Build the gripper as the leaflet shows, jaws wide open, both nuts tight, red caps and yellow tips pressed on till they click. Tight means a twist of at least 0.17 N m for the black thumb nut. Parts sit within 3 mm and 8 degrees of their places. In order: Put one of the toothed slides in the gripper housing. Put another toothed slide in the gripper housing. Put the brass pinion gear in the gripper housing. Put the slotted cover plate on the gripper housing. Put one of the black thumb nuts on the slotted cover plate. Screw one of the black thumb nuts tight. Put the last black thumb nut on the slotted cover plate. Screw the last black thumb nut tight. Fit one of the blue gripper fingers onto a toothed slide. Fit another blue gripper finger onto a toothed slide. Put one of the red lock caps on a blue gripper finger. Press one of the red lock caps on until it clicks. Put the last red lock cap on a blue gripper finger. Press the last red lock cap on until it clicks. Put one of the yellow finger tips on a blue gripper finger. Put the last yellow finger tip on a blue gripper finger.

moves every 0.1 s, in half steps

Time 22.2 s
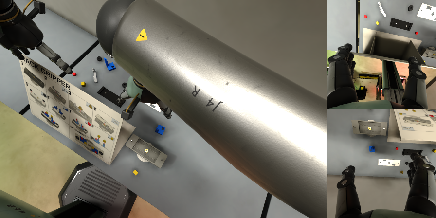C568 R496609295500600501409500540126t500425645i523574647m500574647r477574647e534517233 L418607327499600499591500459126t500576645i523426647m500426647r477426647e347515311

R499498498 L499498498
R499492498 L499492498
R499480498e499482503 L499480498e503482501
R498464496e499466503 L498464496e504466503
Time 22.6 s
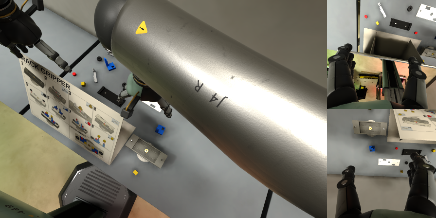C568 R496606295500600501409500540126t500425645i523574647m500574647r477574647e534515233 L418604327499600499591500459126t500576645i523426647m500426647r477426647e346513311

R498454496e499458503 L498454496e504458503
R500454496e499460503 L498454496e503458501
R499460498e500462504 L501460497e504460503
R500474500e499470507 L501474497e506472506
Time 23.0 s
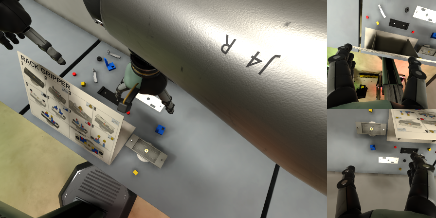C568 R495597295500600501409500540126t500425645i523574647m500574647r477574647e534506233 L418595326500600499591500459126t500576645i523426647m500426647r477426647e346504311

L499492498e505490504
hold
hold
R498496496
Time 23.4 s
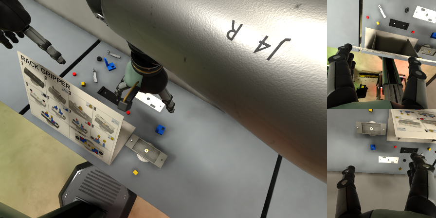C568 R496597296500600500409500540126t500425645i523574647m500574647r477574647e534505233 L418595327499600499591500459126t500576645i523426647m500426647r477426647e347502311

hold
B501497497
B506486487
B512471474
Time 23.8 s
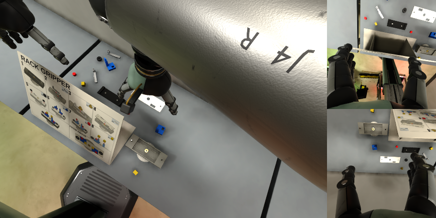C568 R500596293501600500410501543126t500425645i523574647m500574647r477574647e537504231 L423594327500600499590499457126t500576645i523426647m500426647r477426647e351502312

B516461464
B517459462
B514466468
B509479481
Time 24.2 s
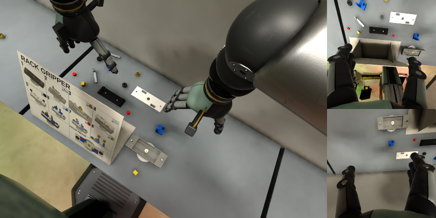C568 R529598283499600501414499551126t500425645i523574647m500574647r477574647e557505217 L456595324498600499586501449126t500576645i523426647m500426647r477426647e381502318

hold
hold
hold
hold
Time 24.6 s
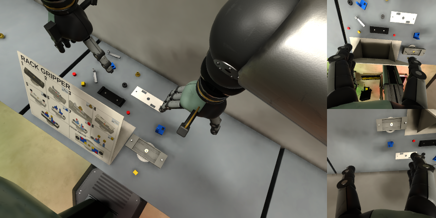C568 R526596283501600501414500552126t500425645i523574647m500574647r477574647e558504217 L452594324500600499585499448126t500576645i523426647m500426647r477426647e381503318

hold
hold
hold
hold
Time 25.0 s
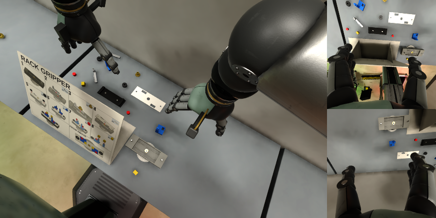C568 R530597282500600501415499552126t500425645i523574647m500574647r477574647e559505216 L457594323499600499585501448126t500576645i523426647m500426647r477426647e383502318

hold
hold
Li500498499r500498499
Li500491496r500491496
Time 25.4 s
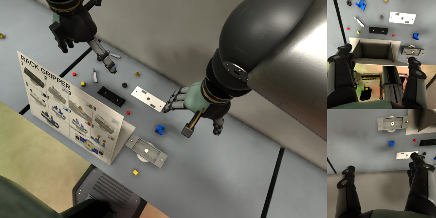C568 R528596283500600501415500552126t500425645i523574647m500574647r477574647e558504216 L455594324500600499585500448126t500576645i523426646m500426647r477426646e382502318

Li500483491r500483491
Li500481489r500481489
Li500481487r500481487
Li500486490r500486490
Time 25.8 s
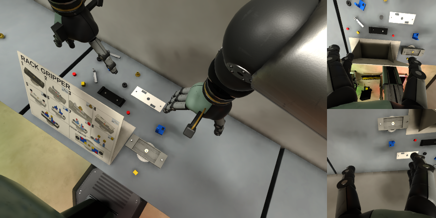C568 R528597282500600501415500552126t500425645i523574647m500574647r477574647e558504216 L455594324499600499585500448126t500576645i523403633m500426647r477403633e383502318

Li500492494r500492494
hold
hold
R522502479 L500524497t500496500m500504500
R545506460 L497550500500496500500t500493500m500507500
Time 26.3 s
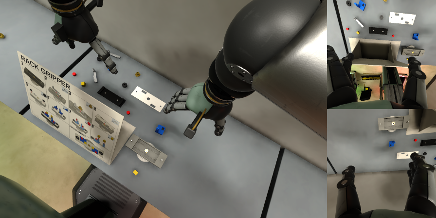C568 R530597281500600500415500552126t500425645i523574647m500574647r477574647e560505214 L455597324499600499585500448126t500575645i523397629m500427647r477397629e383503319

R568510440 L491572512500476500500t500491500m500509500
R586512427e534524418 L482588526500452500500t500490500m500510500
R592514420e532528412 L471590539502430499500t500491500m500510500
R592512420e528534413 L464582549502416499500t500492500m500511500
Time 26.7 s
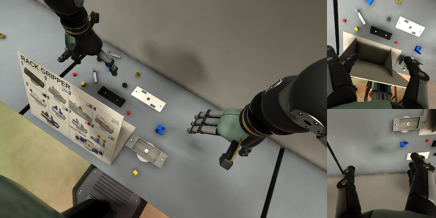C568 R548600267500600501415499552126t500425645i523574647m500574647r477574647e568511196 L452614329499600499598501478105t500563646i523397629m500440647r477397629e383514326

R591512421e524538418 L460576554502410499500t500494500m500511500e477572529
R591512421e519542421 L459576555503408500500t500494500m500511500e476576528
R590512424e514544428 L461574556503408500500t500493499m500511500e479566523
R586512427e508538440 L463574554502408499500t500493499m500511500e483556515
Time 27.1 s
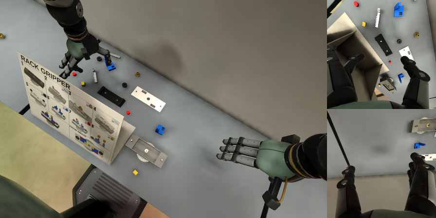C568 R568603250499600501415499552126t500425645i523574647m500574647r477574647e572520177 L444631341499600499589501546085t500556646i523397629m500453647r477397629e377529331

R565508443e500522460 L462574553502410499500t500492499m500511500e485554513
R542504462e496506478 L460574554502410499500t500492500m500512500e481570514
R521500482 L460574554502410499500t500491500m500512500e481572511
L460572554502410499500t500491500m500512500
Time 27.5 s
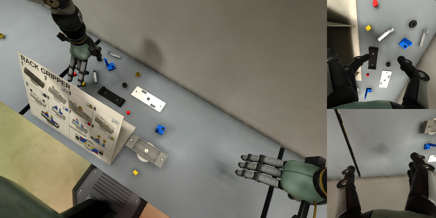C568 R579605242500600501415499552126t500425645i523574647m500574647r477574647e572524169 L436648353500600499540501592063t500547645i523397629m500467647r477397629e372542334

R497496500497500500500 L463568554502414499500t500491500m500505500
L465562548502422499500t500491500m500505500
L473548535502438499500t500490500
L484532522502458499500t500489500
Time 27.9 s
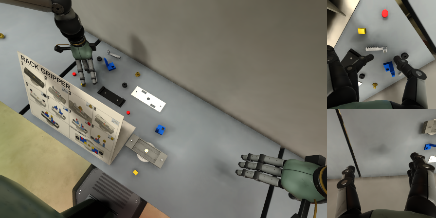C568 R579604242500600500415500552126t500425645i523574647m500574647r477574647e572524170 L429661363500600499487501599047t500539645i523397629m500474647r477397629e371552335

L493514510503480500500t500498500m500505499
Lt500490497i500502502m500517494r500502502
L499498498500500500500t500497500i500500499m500499500r500500499
Lt500495500
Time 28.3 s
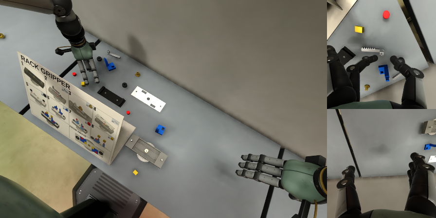C568 R579604242500600500415500552126t500425645i523574647m500574647r477574647e572524170 L428664365500600500474500597027t500529644i523399630m500484644r477399630e371554335

Li500498498r500498498
Li500498498r500498498
hold
Li500496496
L499496496i500496496
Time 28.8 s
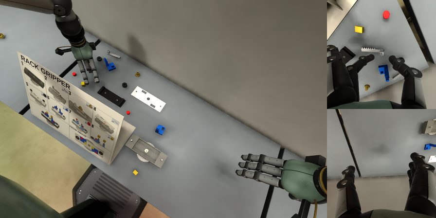C568 R579604242500600500415500552126t500425645i523574647m500574647r477574647e572524170 L428664365500600500474500597034t500527645i523401632m500475647r477401632e371554335

R498498497
Lr500497498
hold
Lr500496496
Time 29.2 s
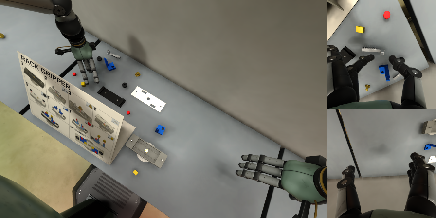C568 R579604242500600500415500552126t500425645i523574647m500574647r477574647e572524170 L428663365500600500474500597034t500527645i523401632m500475647r477400632e371554335

hold
L500504500t500497500i500496497m500504500r500498498
L501512502t500496500m500505500
L503522500t500496500m500505500
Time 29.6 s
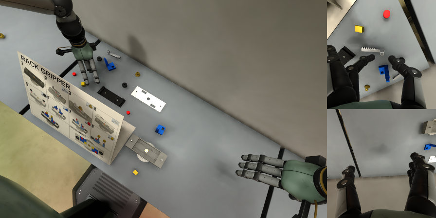C568 R579604242500600500415500552126t500425645i523574647m500574647r477574647e572524170 L428664365500600500474500597031t500526645i523399631m500477647r477397629e372554335

L503528500t500496500m500505500
L501526502502498499500t500496500m500505500
L500524500t500496500m500505500
L499518498t500496500m500505500
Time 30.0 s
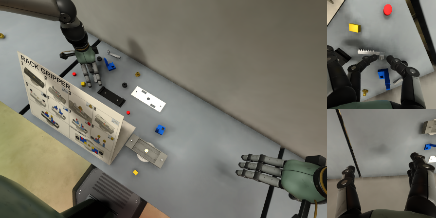C568 R579604242500600500415500552126t500425645i523574647m500574647r477574647e572524170 L429671366500600500473500596019t500521645i523397629m500484647r477397629e374558335

L499510498t500496500m500505500e511500502
L499504498t500496500m500505500
Lt500496501m500505500
L497498500t500496501m500506500
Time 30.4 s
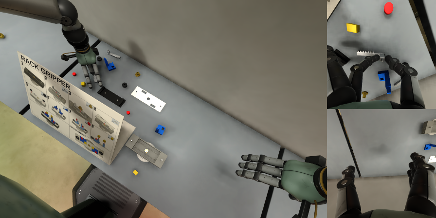C568 R579604242500600500415500552126t500425645i523574647m500574647r477574647e572524170 L429672365500600500473500596010t500516645i523397629m500489647r477397629e375558336

Lt500499500m500502499
Lt500493497i500503502m500512494r500503502
Lt500486493i500506505m500522488r500506505
Lt500482491i500506505m500528484r500506505
Li500506505m500527485r500506505
